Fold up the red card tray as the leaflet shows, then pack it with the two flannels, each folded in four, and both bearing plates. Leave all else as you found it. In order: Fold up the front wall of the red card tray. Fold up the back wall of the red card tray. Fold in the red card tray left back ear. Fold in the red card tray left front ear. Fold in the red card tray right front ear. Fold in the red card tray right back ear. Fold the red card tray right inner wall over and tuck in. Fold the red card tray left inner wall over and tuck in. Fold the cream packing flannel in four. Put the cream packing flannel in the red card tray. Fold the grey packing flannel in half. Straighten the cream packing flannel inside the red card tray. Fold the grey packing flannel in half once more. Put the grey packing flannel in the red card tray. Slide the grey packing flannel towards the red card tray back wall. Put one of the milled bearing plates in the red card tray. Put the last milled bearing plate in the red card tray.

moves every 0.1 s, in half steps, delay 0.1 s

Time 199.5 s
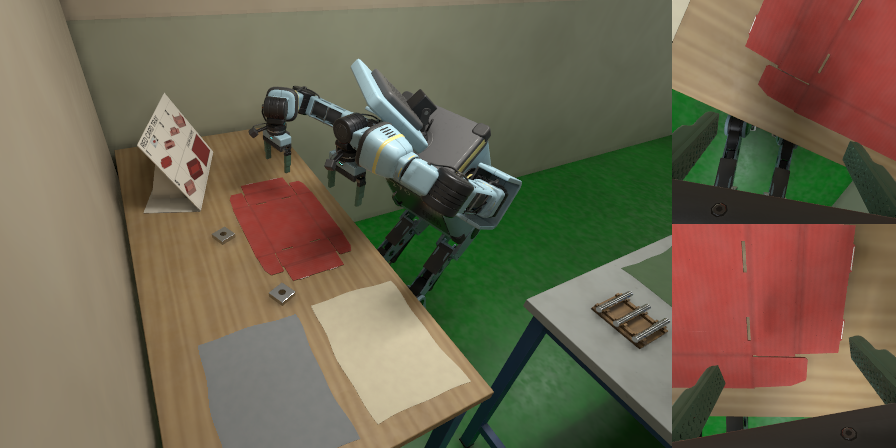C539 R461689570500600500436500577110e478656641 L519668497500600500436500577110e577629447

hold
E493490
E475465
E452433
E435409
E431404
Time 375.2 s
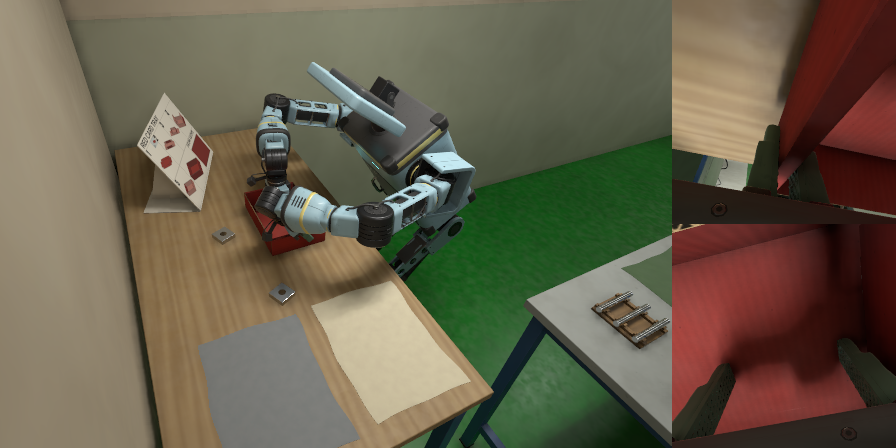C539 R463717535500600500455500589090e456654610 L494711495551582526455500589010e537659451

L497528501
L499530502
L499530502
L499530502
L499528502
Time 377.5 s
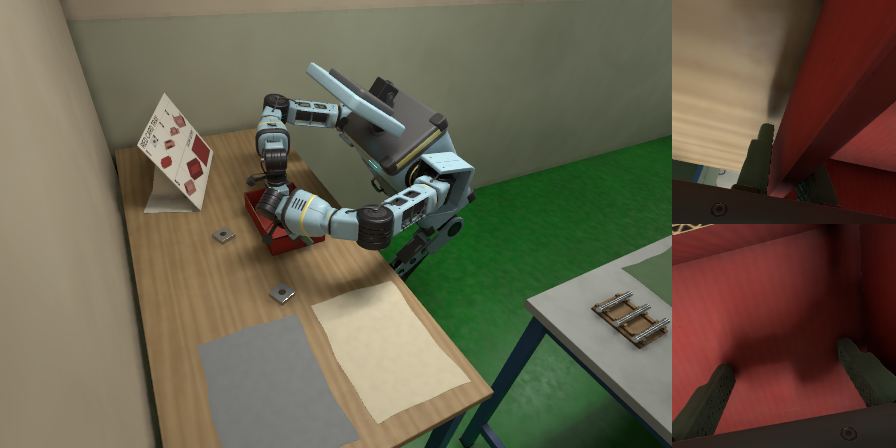C539 R463717535500600500455500589091e456654610 L494713495550583526455500589019e537660450

R501480498 L499470502501498498500
R502460492500498500482 L498452499499498502504e507468499
R504452491502498501500 L501450498496500507500
R503450495503498499488 L501456498493500510505
R504444497501494498500e508466497 L499462497491500513500
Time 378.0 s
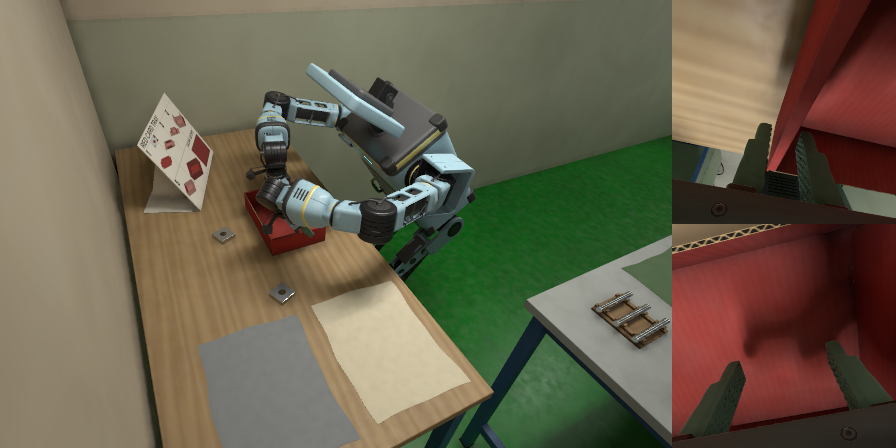C539 R463708534501600501454500589065e457651609 L494703495547585525454500589025e538655450

R506442501500488500495 L497466496490500520503
R507450504500482500500 L500472496489500521500
R508464506500478500500 L502480496489500517504
R508474506500476500500 L502484496490496515500
R512482508500476500497 L506486496489492513504
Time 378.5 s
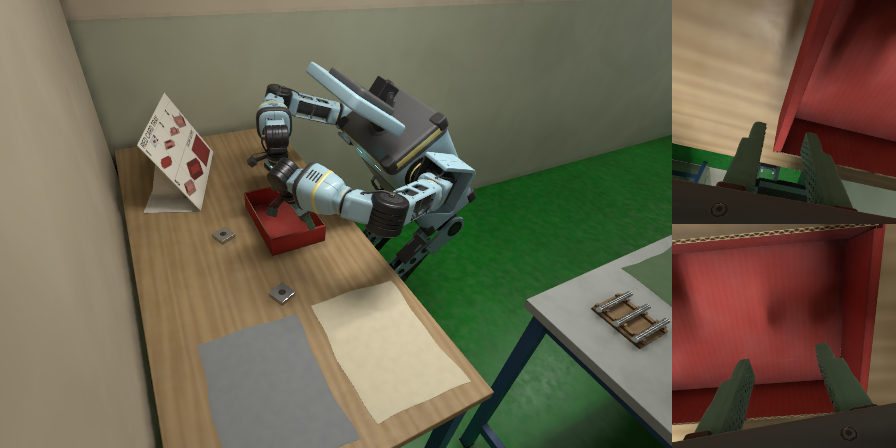C539 R465695534501600501441500581055e458644610 L494695494532593516454501589032e543647448

R513486509500478500500 L510488494488486510500
R514488512500478500500 L513488493489482508505
R514490512500476500500 L515488492490478506500
R514490512500476500500 L515490492488474505504
R515492514500476500500 L518492491488470505500
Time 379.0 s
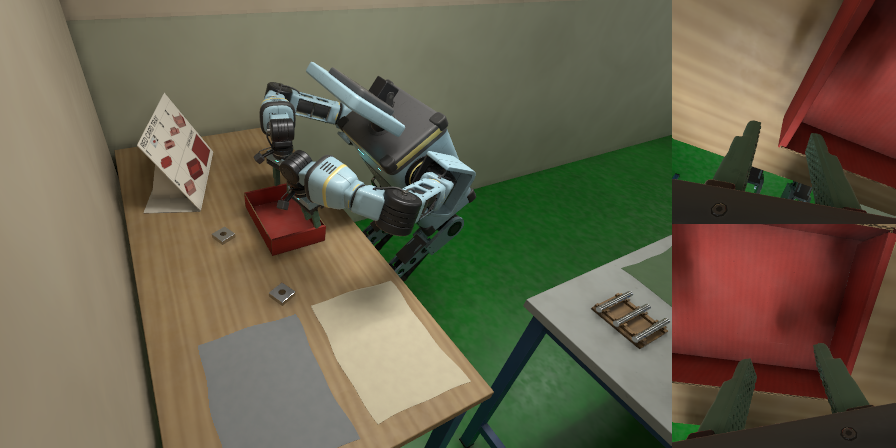C539 R469691537500600501423500564052e458643612 L497691492521597510437506578045e551642444

R517494515501476498497 L520492492490468506503
R518494513501474498500 L521492493490466506500e531482491
R518496513502474501500e501494507 L522494491491466504500e531484491
R515498514502476501500e502492510 L522496491494468504500e529490490
R516498512500476500500 L521498493495470502500e528494489
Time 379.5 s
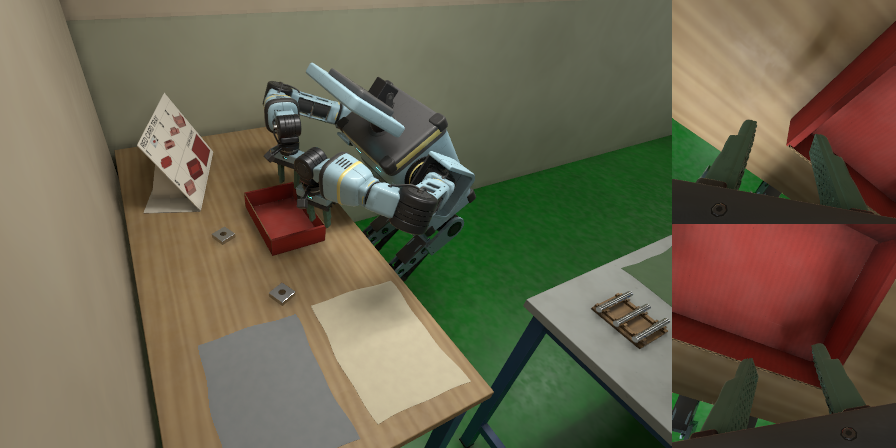C539 R474690541500600501411499546049e458643614 L503690490514599507418508556048e558639442

R516500512500474500500 L521500495495472502500e524494492
R516500512500474500500 L521500495495474502500
R516502512500474500500 L521500493496474503500e521506490
R517500511500474500500 L521502495496472503500e521516486
R517500511501476498500 L521502495496472503500e519512489
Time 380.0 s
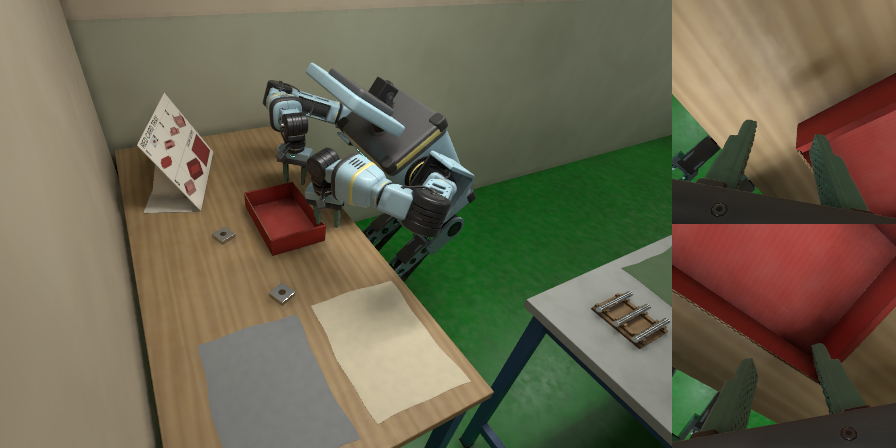C539 R478690544499600501403499522049e458643616 L508689488509599505406507532048e565638439

R516502512501476498500 L521502495496474503500
R516502512500476500500 L519500494496474503500
R514500512500476500500 L521500493497472501500e522508491
R515500510500476500500 L521500493497474501500e519518489
R515502510500478500500 L521502495496474503500e518514491
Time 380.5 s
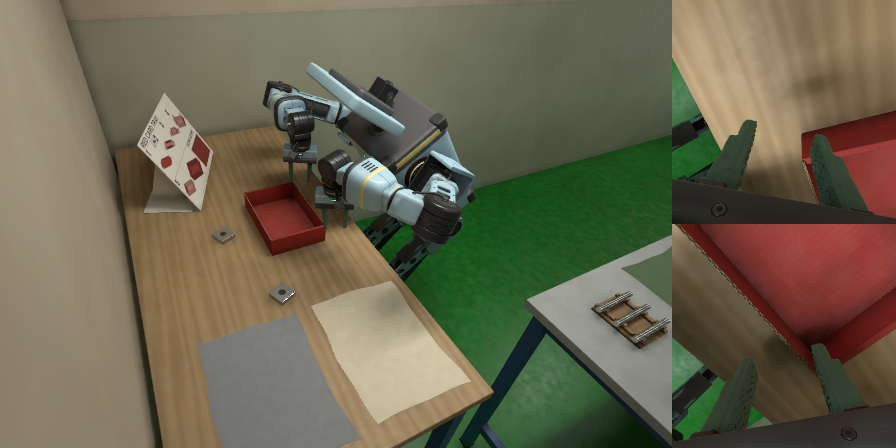C539 R483690548499600501400500497049e457644618 L515690486506600504400506504048e572641435

R515502510500478500500 L521502495495474502500
R515502510500478500500 L521502495496476503500
R515502510500478500500 L518502495497476501500
R513500509500480500500 L518502495497476501500
R513502509501480498500 L518502495496478503500
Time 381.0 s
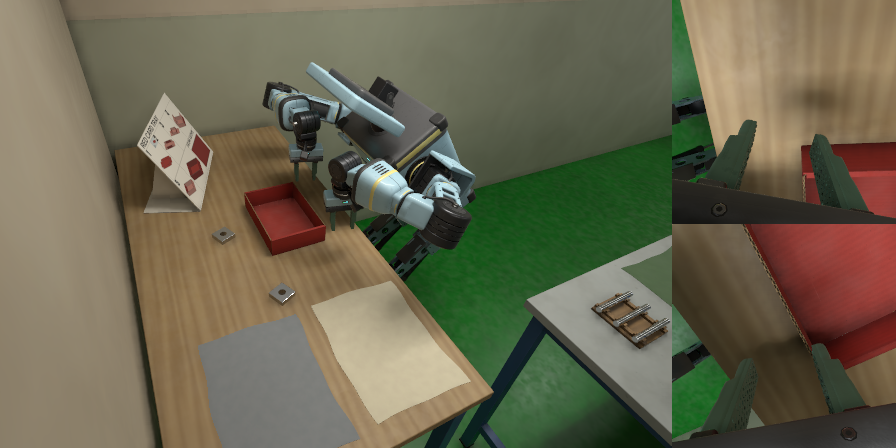C539 R487690550499600501402499478049e457645619 L519690485503600502402504482048e576642434

R513502509501480498500 L518502495498478504500e517518493
R512502508500482500500 L518502495499478502500
R512502508500482500500 L518502495497480501500
R512502508500482500500 L515500496497480501500
R510502507500486500500 L515502496499482502500
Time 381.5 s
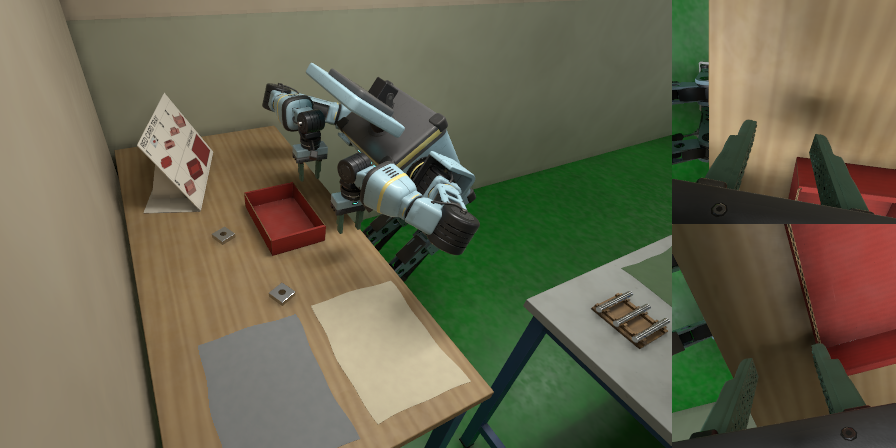C539 R491691552499600501409500459049e456646619 L525691483501600500408501460048e582645432

R505502503500492500500 L508502497499490502500
hold
R500500500 L500500500
hold
hold
hold
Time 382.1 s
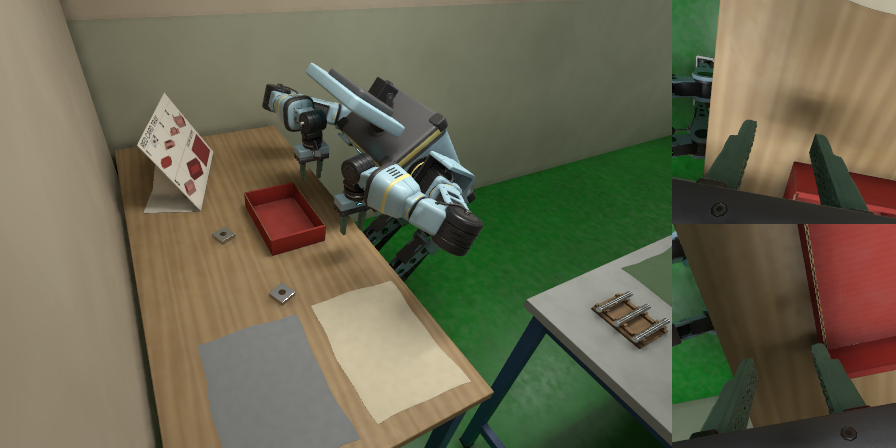C539 R492691553499600501410500456049e456647619 L526691483500600500410500456048e584645432

hold
L502498501
hold
L500500500
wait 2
B500501500
B500504500
B499508500
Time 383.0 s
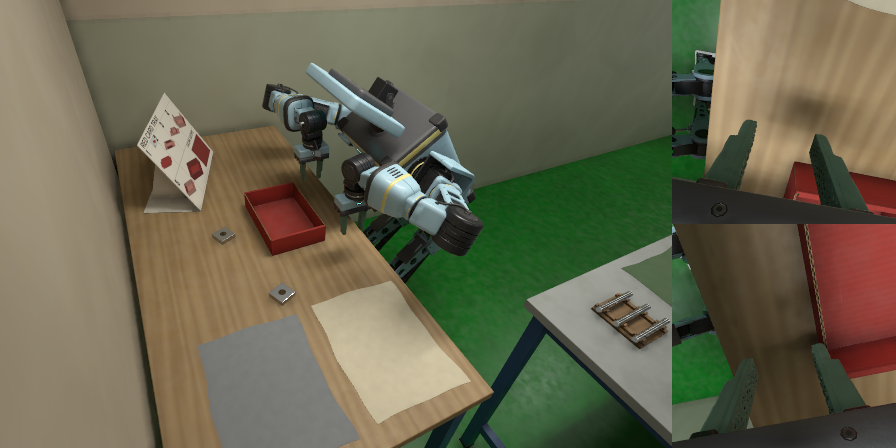C539 R492691553499600501410500456049e456647619 L526691483500600500410500456048e584645432

B499513500
B499517500
B498521500
B498525501
B498528501
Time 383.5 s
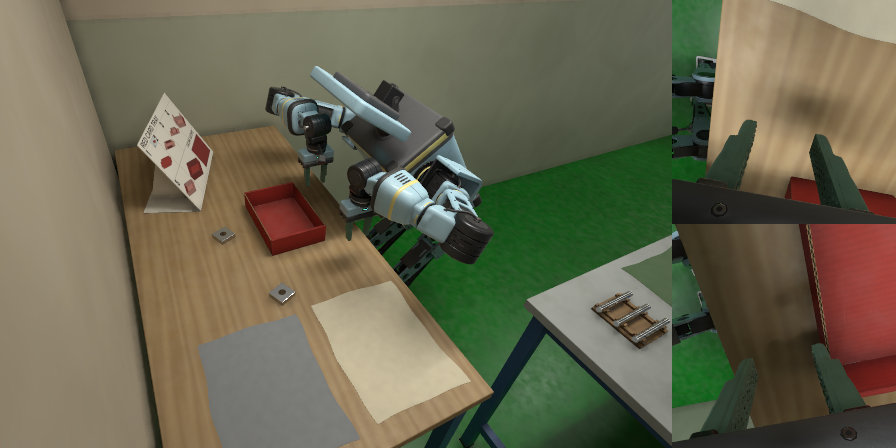C539 R496691545499600501410500456049e460647612 L531691475500600500410500456048e588645425

B498530500
B497533500
B497535500
B497536501
B497537501
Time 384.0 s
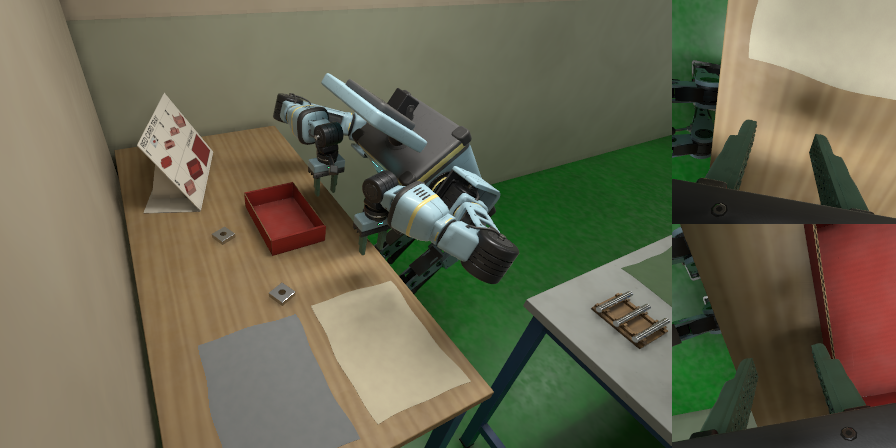C539 R505691529499600501410500456049e469647597 L540691460500600500410500456048e597645410

B497537500
B498537500
B498536500
B497535501
B497533501
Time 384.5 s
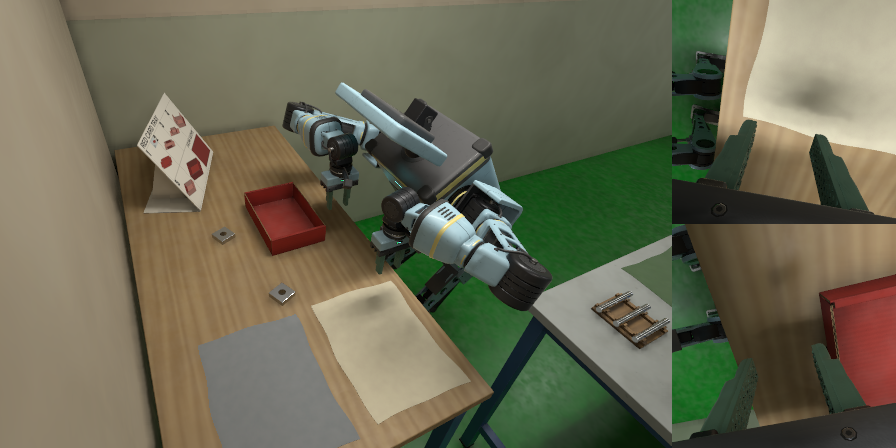C539 R516691511499600501410500456049e479647579 L550691442500600500410500456048e607645393

B497531500
B498529500
B498526500
B499522500
B499518500
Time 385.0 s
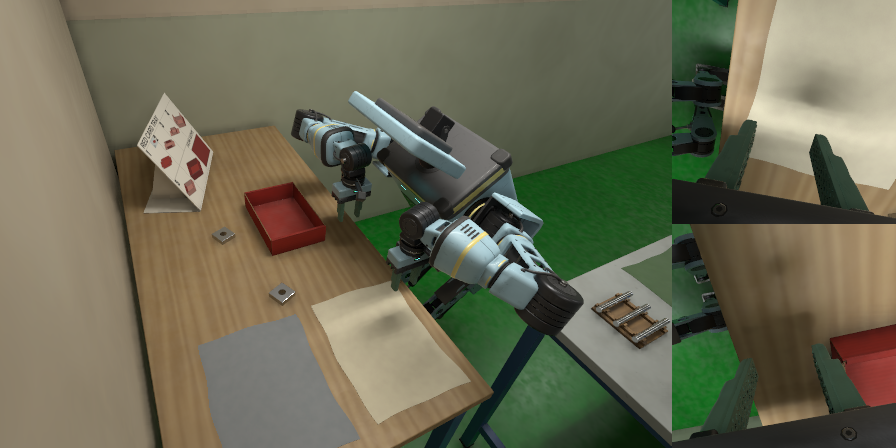C539 R524691497499600501410500456049e488647565 L559691428500600500410500456048e616645378

B499514500
B499510500
B499506500
hold
hold
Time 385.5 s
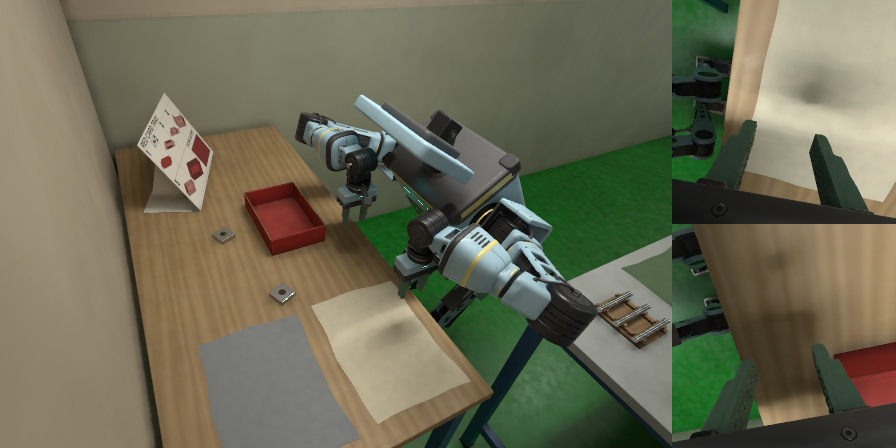C539 R527691492499600501410500456049e492647559 L562691423500600500410500456048e620645372

B500501500
B500503500
B500504500
B500504501
B500505501
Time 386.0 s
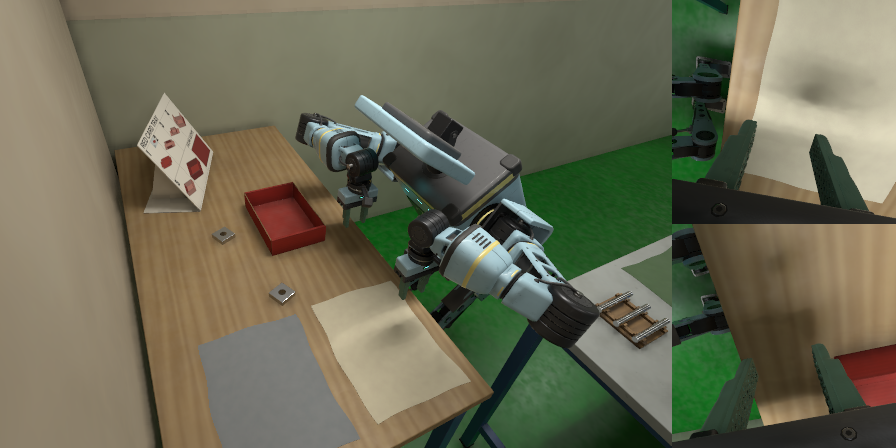C539 R528691491499600501410500455049e492647558 L563691422500600500410500456048e620645371

B499506500
B499507500
B499508500
B500508500
B500508500
